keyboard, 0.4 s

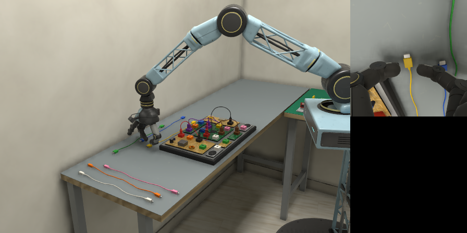R -142 713 1535, -1 100 0, -62 0 79, 28, tips 0 -27 158, 30 124 157, 0 25 160, -30 123 159. Base. Camera 739, -1 36 93, 100 3 0

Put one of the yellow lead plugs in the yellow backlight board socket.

> f2
